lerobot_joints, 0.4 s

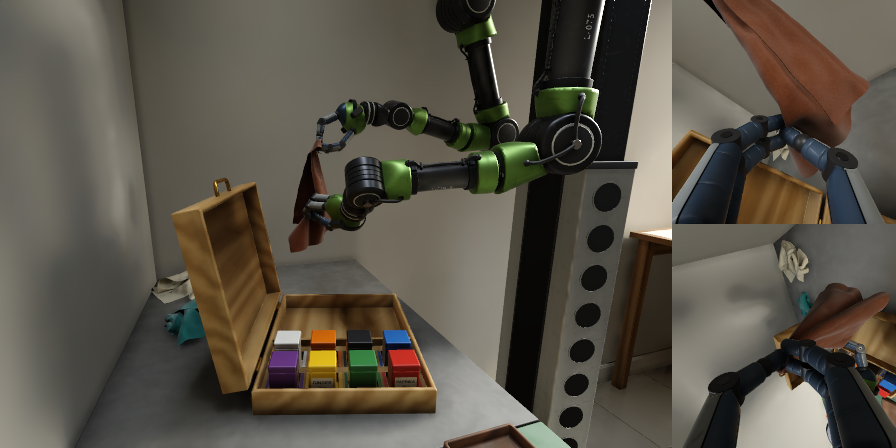R joints -12 -28 133 -12 -13 -152, 488 -120 402, 75 30 -59, -64 11 -76, 0, tips 0 -5 142, 12 5 145, -12 6 145. L joints -6 -5 90 51 -76 -35, 516 -10 236, 60 -78 -17, -56 -26 -79, 0, tips 0 3 142, 12 -7 145, -12 -3 144. Torso joints 832. Base. Camera 530 827 399, -8 -97 -22, -100 9 0
{"right_j1.pos": -12.1, "right_j2.pos": -27.9, "right_j3.pos": 133.2, "right_j4.pos": -12.4, "right_j5.pos": -13.4, "right_j6.pos": -152.0, "right_grip.pos": 0, "right_thumb_x.pos": 0.0, "right_thumb_y.pos": -5.0, "right_thumb_z.pos": 142.3, "right_index_x.pos": 11.5, "right_index_y.pos": 5.1, "right_index_z.pos": 144.8, "right_middle_x.pos": -11.5, "right_middle_y.pos": 6.3, "right_middle_z.pos": 145.1, "left_j1.pos": -6.4, "left_j2.pos": -5.1, "left_j3.pos": 90.1, "left_j4.pos": 50.6, "left_j5.pos": -75.9, "left_j6.pos": -34.7, "left_grip.pos": 0, "left_thumb_x.pos": 0.0, "left_thumb_y.pos": 3.5, "left_thumb_z.pos": 142.2, "left_index_x.pos": 11.5, "left_index_y.pos": -6.5, "left_index_z.pos": 145.1, "left_middle_x.pos": -11.5, "left_middle_y.pos": -2.9, "left_middle_z.pos": 144.3, "t1.pos": 832.4, "forward.pos": 0.0, "left.pos": 0.0, "turn_left.pos": 0.0}

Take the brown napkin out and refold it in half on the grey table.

{"right_j1.pos": -12.1, "right_j2.pos": -27.9, "right_j3.pos": 133.2, "right_j4.pos": -12.4, "right_j5.pos": -13.5, "right_j6.pos": -152.0, "right_grip.pos": 0, "right_thumb_x.pos": 0.0, "right_thumb_y.pos": 3.9, "right_thumb_z.pos": 138.0, "right_index_x.pos": 11.5, "right_index_y.pos": -2.6, "right_index_z.pos": 141.4, "right_middle_x.pos": -11.5, "right_middle_y.pos": -1.7, "right_middle_z.pos": 141.8, "left_j1.pos": -4.5, "left_j2.pos": -8.4, "left_j3.pos": 95.1, "left_j4.pos": 49.3, "left_j5.pos": -76.0, "left_j6.pos": -34.5, "left_grip.pos": 0, "left_thumb_x.pos": 0.0, "left_thumb_y.pos": -4.1, "left_thumb_z.pos": 138.7, "left_index_x.pos": 11.5, "left_index_y.pos": 2.3, "left_index_z.pos": 140.7, "left_middle_x.pos": -11.5, "left_middle_y.pos": 3.7, "left_middle_z.pos": 141.3, "t1.pos": 832.4, "forward.pos": 0.0, "left.pos": 0.0, "turn_left.pos": 0.0}
